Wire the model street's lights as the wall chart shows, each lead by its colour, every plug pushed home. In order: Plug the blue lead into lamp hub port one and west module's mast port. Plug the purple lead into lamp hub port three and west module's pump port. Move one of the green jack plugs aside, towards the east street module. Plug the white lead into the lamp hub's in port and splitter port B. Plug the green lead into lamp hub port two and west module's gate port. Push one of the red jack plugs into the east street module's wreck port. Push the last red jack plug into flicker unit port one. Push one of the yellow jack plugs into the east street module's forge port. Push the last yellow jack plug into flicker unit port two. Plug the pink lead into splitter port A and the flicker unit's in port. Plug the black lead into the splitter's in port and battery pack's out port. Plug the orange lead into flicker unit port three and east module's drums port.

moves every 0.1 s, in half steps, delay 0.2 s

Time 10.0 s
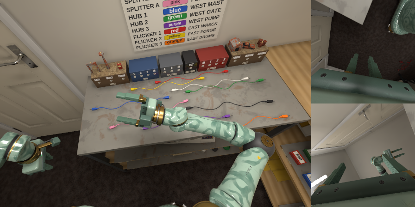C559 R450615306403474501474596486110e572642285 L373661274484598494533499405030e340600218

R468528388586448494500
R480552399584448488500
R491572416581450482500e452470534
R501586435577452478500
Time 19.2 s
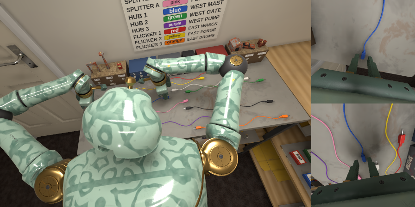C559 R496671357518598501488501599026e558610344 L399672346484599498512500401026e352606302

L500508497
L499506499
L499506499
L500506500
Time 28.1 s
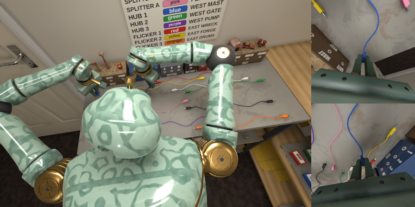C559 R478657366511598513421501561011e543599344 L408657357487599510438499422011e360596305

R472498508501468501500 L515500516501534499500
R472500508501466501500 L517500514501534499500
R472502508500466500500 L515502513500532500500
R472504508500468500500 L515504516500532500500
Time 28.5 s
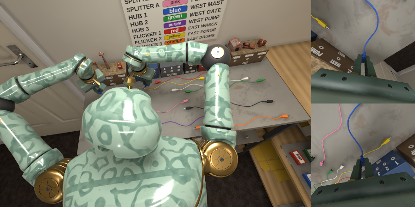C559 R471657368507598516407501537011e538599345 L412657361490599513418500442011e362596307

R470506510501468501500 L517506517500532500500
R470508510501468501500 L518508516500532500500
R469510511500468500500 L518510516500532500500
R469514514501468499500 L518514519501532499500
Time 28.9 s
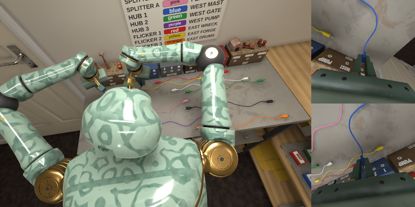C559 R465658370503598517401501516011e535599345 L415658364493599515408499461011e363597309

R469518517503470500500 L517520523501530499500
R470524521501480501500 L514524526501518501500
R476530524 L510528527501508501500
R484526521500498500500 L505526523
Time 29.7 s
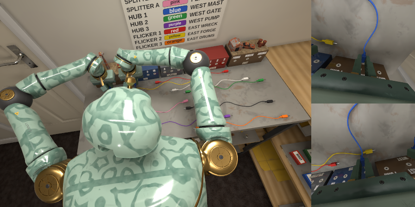C559 R454667378499598518401501488011e525606347 L420667374497599517401499488011e368603316

hold
hold
L500496503
L499496507
L500496508499500499500
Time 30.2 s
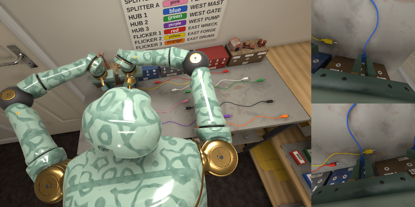C559 R454668378499598518401501488011e525606347 L420667374497599517401499488011e369603316

L499498510
L499498510
L500498508
L501498507
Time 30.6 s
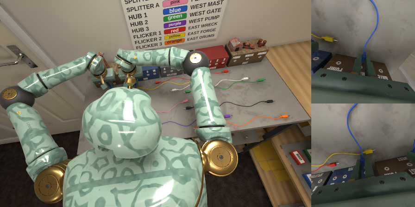C559 R454668378499598518401501488011e525606347 L420667376498599516401500488011e369603317

L501498504
L500498503
L500498503
hold
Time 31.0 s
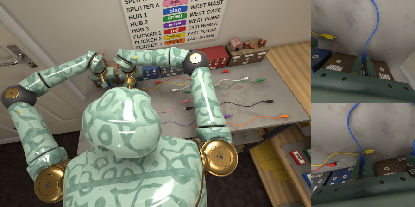C559 R454668378499598518401501488011e525606347 L420667378498599516401500488011e370603318

L500498503
hold
L499498501
L499498501
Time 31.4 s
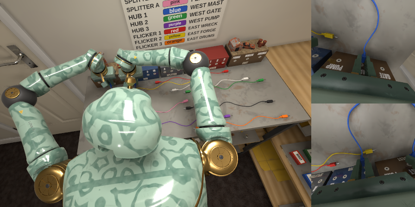C559 R454668378499598518401501488011e525606347 L420667379498599516401500488011e371603318

L500498503
L500498503
L500498503
L500498503
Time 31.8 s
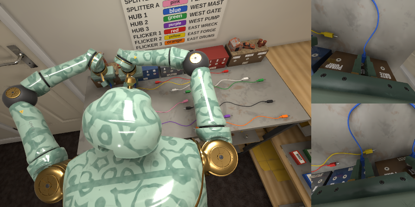C559 R454668378499598518401501488011e525606347 L420667379498599516401500488011e371603318

L499498504
L499498504
L499498504
R500498500 L499498504
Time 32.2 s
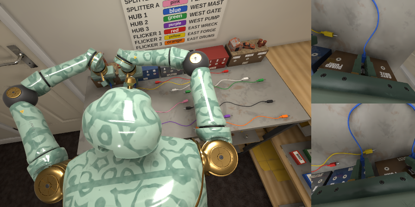C559 R454667378499598518401501488011e525606347 L420667380498599516401500488011e371603319

hold
L499498504
L500498506
L500498506
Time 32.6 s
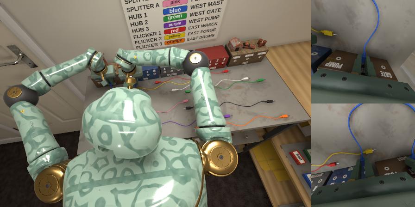C559 R454667378499598518401501488011e525606347 L420667380498599516401500488011e372604319

L500498506
L499498507
L499498507
L500500500
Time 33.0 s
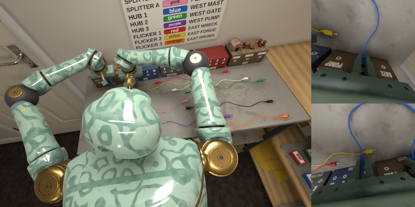C559 R454667378499598518401501488011e525606347 L420667381498599515401500488011e372604319

hold
L501498499500500500500
hold
hold
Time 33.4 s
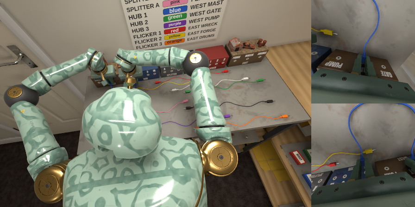C559 R454667378499598518401501488011e525606347 L420667381498599516401500488011e372604319

hold
L501498501501500501500
L500498503
L500498506
L500498508
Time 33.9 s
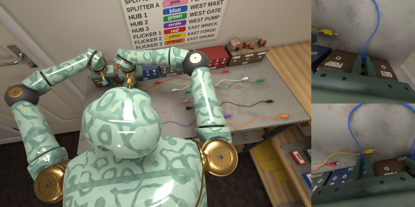C559 R454667378499598518401501488011e525606347 L420667381498599515401499488011e372603319

hold
hold
L499498510
hold
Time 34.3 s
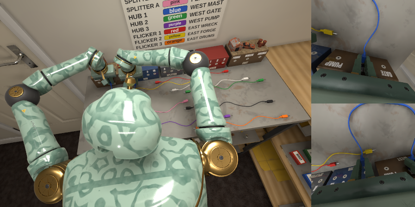C559 R454667378499598518401501488011e525606347 L420667381497599515401499487011e373603319

hold
L500498506
hold
hold
L500498506
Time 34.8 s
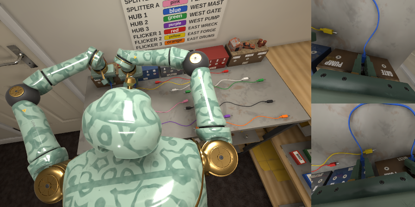C559 R454667378499598518401501488011e525606347 L420667382497599515401499488011e373604320

hold
hold
hold
L500498503
hold
hold
L501498501
hold
L500498500
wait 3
R500498503
R501500507
R500500508
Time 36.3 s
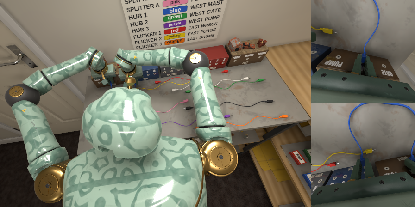C559 R454667378499598518401501488011e525606347 L420667382497599516401499488011e373604319

R499498510
R499498510
R501498510
R500498508
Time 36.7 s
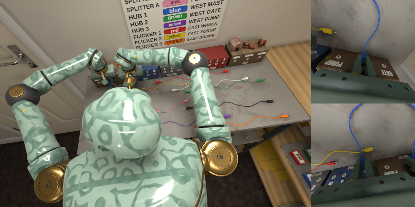C559 R454667380499598518401501488011e524606347 L420667382497599516401499488011e373604319

R499500507
R500500506
R500498506
hold
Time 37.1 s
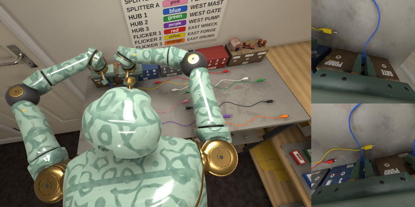C559 R454667382499598518401501488011e523607347 L420667382497599516401499488011e373604319

R500500503
R500500503
R499498504
R499498504
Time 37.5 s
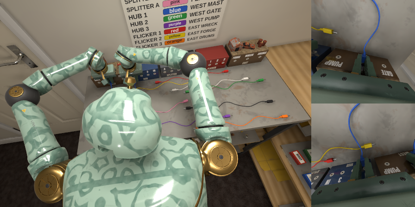C559 R454668383499598518401501488011e523607347 L420667382497599516401499488011e373604319

R500498506
R500496506
R500496506
R500496506
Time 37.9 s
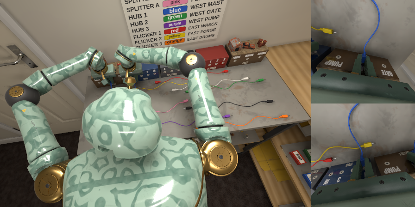C559 R454668384499598517401501488011e522607347 L420667382497599516401499488011e373604319

R500496506
R500496506
R500496506
hold
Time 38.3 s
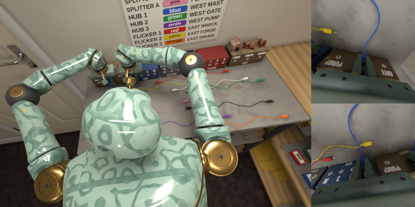C559 R453668385499599517401501488011e521608347 L420667382497599516401499488011e373604319

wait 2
R500496506
R500496508
R500496508
R500496508
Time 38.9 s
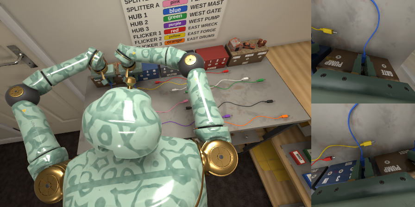C559 R453668385499599517401501488011e521608347 L420667382497599516401499488011e373604319

R500496508
R500496508
R499496510
R500496508
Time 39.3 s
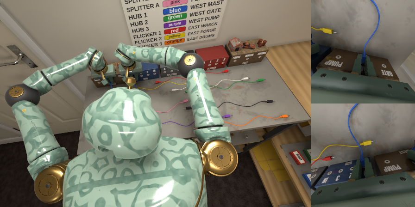C559 R453668386499599516401501488011e520608347 L420667382497599516401499488011e373604319

hold
R500496508
hold
R500496508
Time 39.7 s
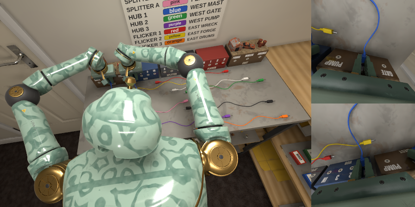C559 R453668386499599517401501488011e520608347 L420667382497599516401499488011e373604319

hold
hold
R500496506
R501496504
R500496503 L501498499
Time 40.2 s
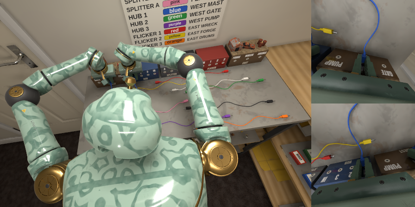C559 R453668387499599517401501488011e520608347 L420667382497599516401499488011e373604319

R501496501
R500496500
R501496499
L500498497
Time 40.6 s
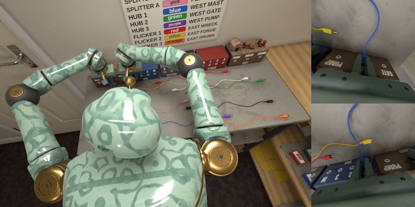C559 R453668387499599517401501488011e520608347 L420667382497599516401499488011e373604319

hold
R501496496
R501498499
R501496499
hold
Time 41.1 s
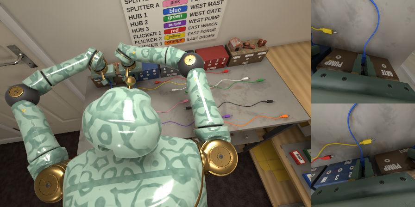C559 R453668387499598518401501488011e521608347 L420667382497599516401499488011e372604319

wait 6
L501498496
hold
hold
L503498494
L501498493
R500498497 L500498497500500500500
hold
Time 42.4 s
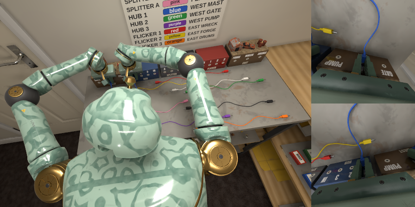C559 R453668387499598518401501488011e521608347 L420667382497599517401499488011e372604319

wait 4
R501498499500500500515 L501498499500500500515
hold
hold
hold
